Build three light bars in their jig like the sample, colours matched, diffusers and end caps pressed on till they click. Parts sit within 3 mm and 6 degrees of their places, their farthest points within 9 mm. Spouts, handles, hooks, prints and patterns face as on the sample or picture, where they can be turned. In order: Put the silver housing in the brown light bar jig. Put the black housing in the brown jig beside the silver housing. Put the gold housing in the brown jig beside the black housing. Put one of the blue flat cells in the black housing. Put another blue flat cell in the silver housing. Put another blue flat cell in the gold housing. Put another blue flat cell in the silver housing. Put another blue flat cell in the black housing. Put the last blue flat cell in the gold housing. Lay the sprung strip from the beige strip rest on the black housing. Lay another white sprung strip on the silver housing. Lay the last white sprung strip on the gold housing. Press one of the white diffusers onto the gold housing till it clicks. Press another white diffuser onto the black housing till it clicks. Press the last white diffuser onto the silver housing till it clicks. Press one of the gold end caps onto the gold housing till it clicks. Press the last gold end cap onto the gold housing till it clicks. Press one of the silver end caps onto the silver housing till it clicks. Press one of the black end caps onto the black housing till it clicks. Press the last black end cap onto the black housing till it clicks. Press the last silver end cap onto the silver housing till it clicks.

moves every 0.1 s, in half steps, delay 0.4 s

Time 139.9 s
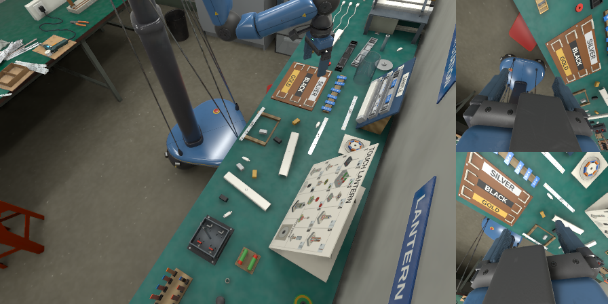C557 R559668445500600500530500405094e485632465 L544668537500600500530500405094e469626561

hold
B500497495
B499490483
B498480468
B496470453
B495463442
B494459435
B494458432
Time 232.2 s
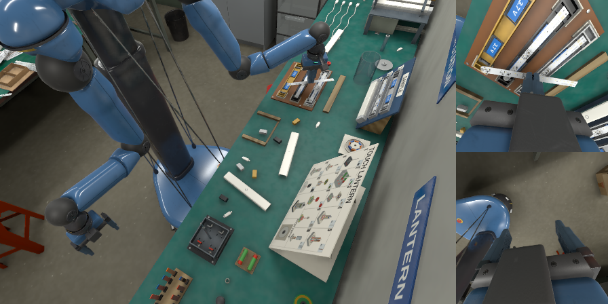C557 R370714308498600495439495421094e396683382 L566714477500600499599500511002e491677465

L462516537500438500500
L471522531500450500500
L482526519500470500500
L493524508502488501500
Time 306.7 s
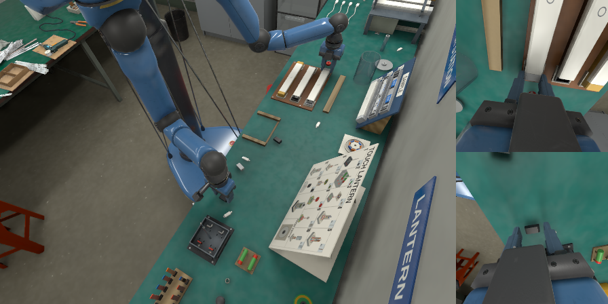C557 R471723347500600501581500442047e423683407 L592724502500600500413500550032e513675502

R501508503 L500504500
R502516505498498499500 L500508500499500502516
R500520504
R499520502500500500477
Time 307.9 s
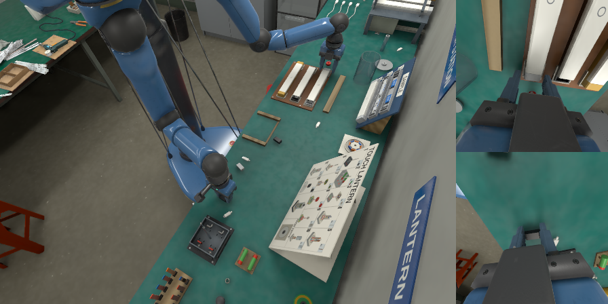C557 R471727347500600500582500442032e422683408 L592724502499600500413499550048e513675502

hold
L500498500
L500492500
R500498500 L497484501
R500486500 L490478505
R500470500 L479474511
R506454507498506499500 L469472518
R514444520495516496500 L462474520
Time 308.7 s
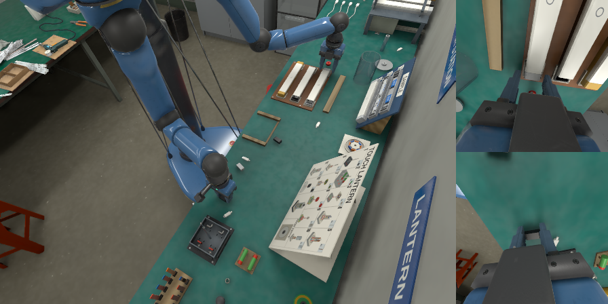C557 R471727347500600500582500442032e421683408 L592722502499600500413499550048e513674502

R535454548495538491500 L468480515
R554470575497560490500 L479488509500500500500
R564484589501570492500 L491494505
R568496595507574494500
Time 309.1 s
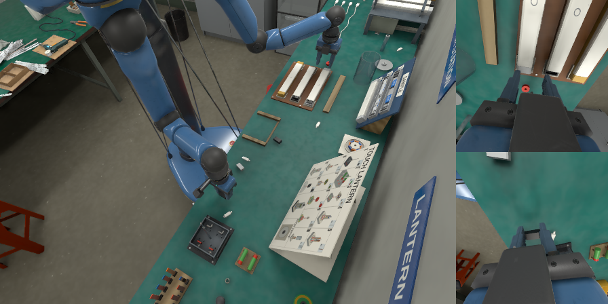C557 R472719348501600499580498439032e422683408 L587717505500600500413500550048e510676503

R568500595509574495500
R568502595509576495500
R567502597509576495500
R568500600510578495500
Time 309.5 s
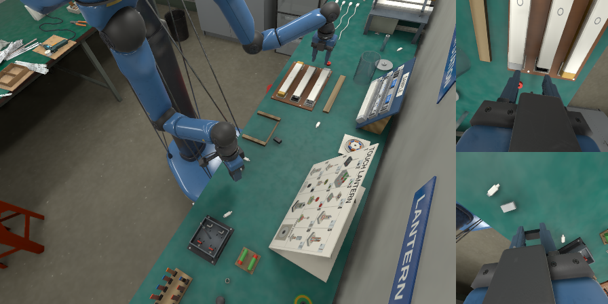C557 R484713365505600495545493411032e419683410 L583714507500600500413500550048e506677503

R571500603511580498500
R572500606511582500500
R574500606507582503500
R572500606507582505500
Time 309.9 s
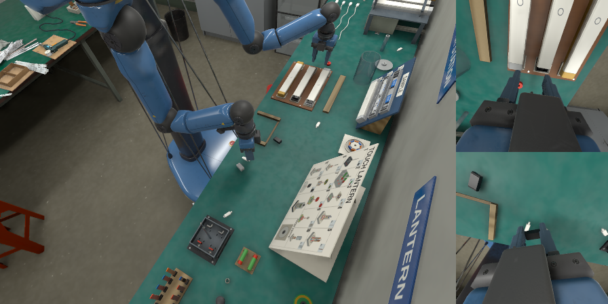C557 R499713386506600497489498401032e422683408 L583714507500600500413500550048e507677503

R572500606505584504500
R572500606504584506500
R572500606502582505500
R574500606502582501500
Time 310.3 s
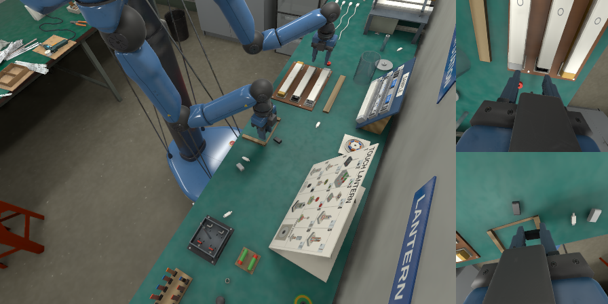C557 R514713409504600499433502426032e435682408 L583714507500600500413500550048e507677503

R573500604501582498500
R570500601501580498500
R563506591503572499500
R556514578503562499500
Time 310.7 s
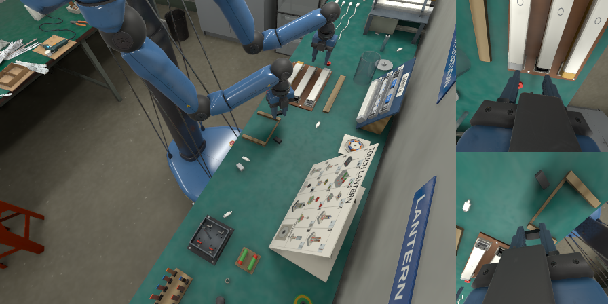C557 R530713432500600499402500479032e453677414 L583714507500600500413500550048e507677503

R539520554501544498500
R520524527501522498500
R506520507
hold
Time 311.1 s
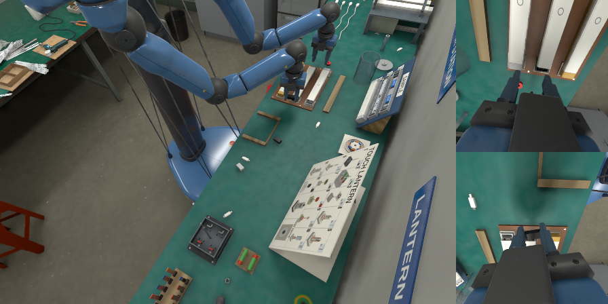C557 R544715453500600500407500536032e469668425 L583714507500600500413500550048e506677503

R500502500
hold
hold
hold
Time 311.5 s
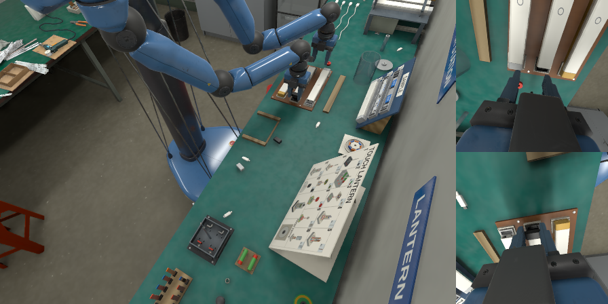C557 R548719459500600500413500549032e474664429 L583714507500600500413500550048e506677503

R500504500499502502500
R500508500
R502510501
R501510503
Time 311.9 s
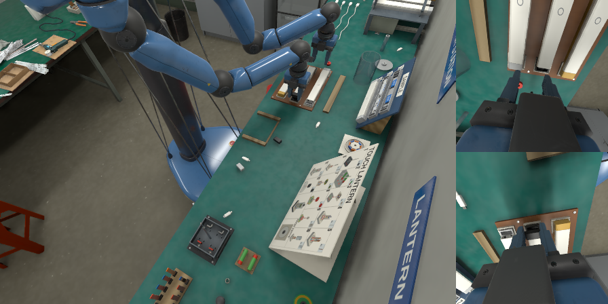C557 R548719459500600500413500549032e474664429 L583714507500600500413500550048e506677503

R501510503
R500512500
R500512500
R498512499
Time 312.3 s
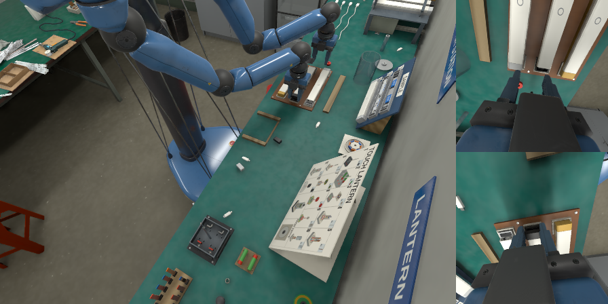C557 R549721459500600500413500550032e475663429 L583714507500600500413500550048e507677503

R496516499
R494526498
R491536496
R489546496
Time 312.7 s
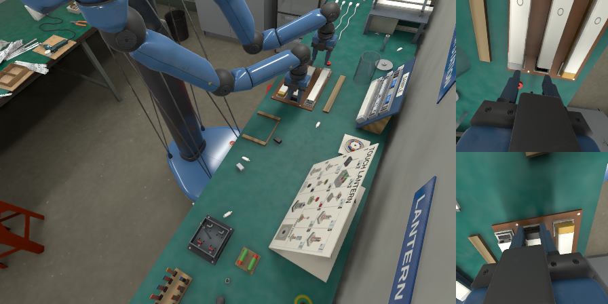C557 R549724459500600500413500550032e475663429 L583714507500600500413500550048e507677503

hold
R490544494
hold
hold
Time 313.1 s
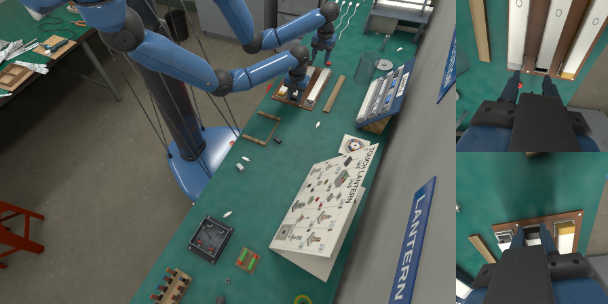C557 R549724459502600501413501550032e474663429 L583714507500600500413500550048e506677503

R494522498499500502500
R498504499500500500510
R500500500499500502509
hold
hold
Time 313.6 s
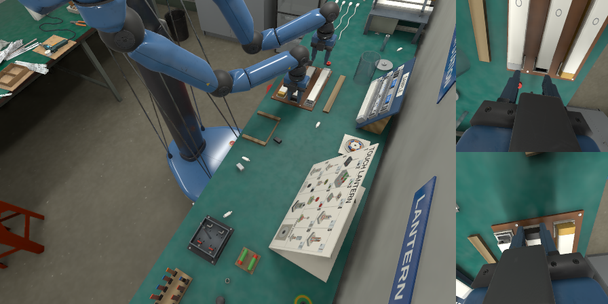C557 R549724459502600501413501550032e474663429 L583714507500600500413500550048e506677503

hold
hold
R500498500
R500496500499500502500
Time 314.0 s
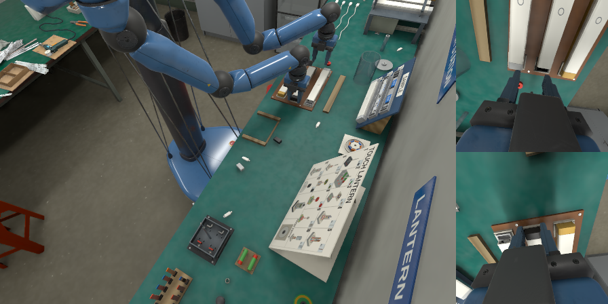C557 R549724459502600501413501550041e473664429 L583714507500600500413500550048e507677503

R500494500499500504500
hold
hold
R500500500500500500483
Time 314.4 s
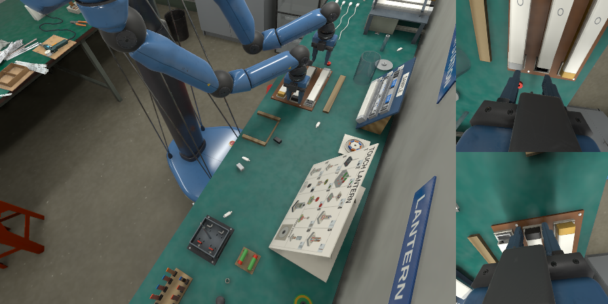C557 R549724459502600501413501550041e473664429 L583714507500600500413500550048e507677503

hold
hold
hold
hold
hold
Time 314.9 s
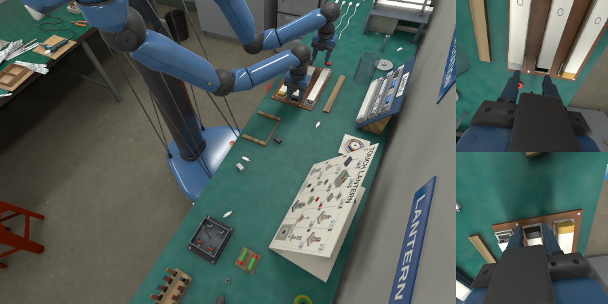C557 R549723459500600500413500550041e475663429 L583714507500600500413500550048e507677503

hold
hold
R500500500498500499490
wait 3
R501496498
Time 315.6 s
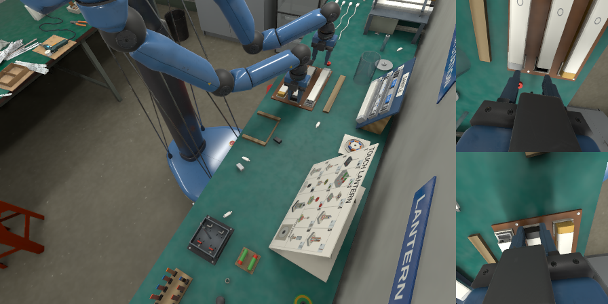C557 R549723459500600500413500550032e475663429 L583714507500600500413500550048e507677503

R501492498
R500492500
hold
hold
hold
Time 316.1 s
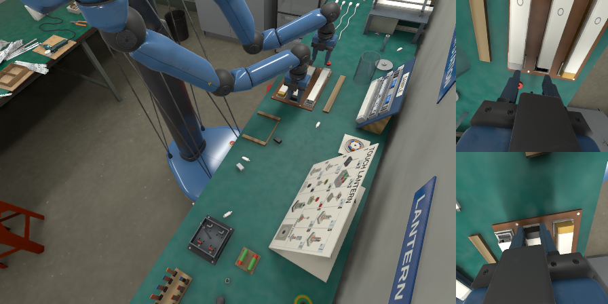C557 R548723459500600500413500550032e475663429 L583714507500600500413500550048e507677503

R500502500
R500506500500500500516
hold
hold
hold
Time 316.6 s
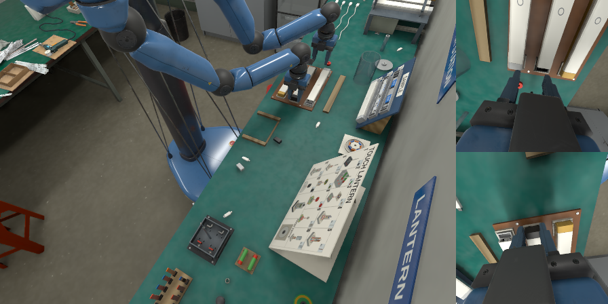C557 R548722459500600499413500550032e475663430 L583714507500600500413500550048e507677503

hold
hold
R500500500
hold
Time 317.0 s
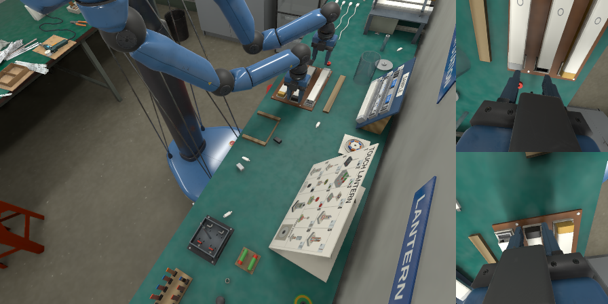C557 R549723459500600499413500550040e475663429 L583714507500600500413500550048e507677503

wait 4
R500498500
R498488499
R495474496 L499500497
R483468478501502498500 L494500489
R466468455501506498500 L486498475500502500500
R446478429500510500500 L471498452500504500500
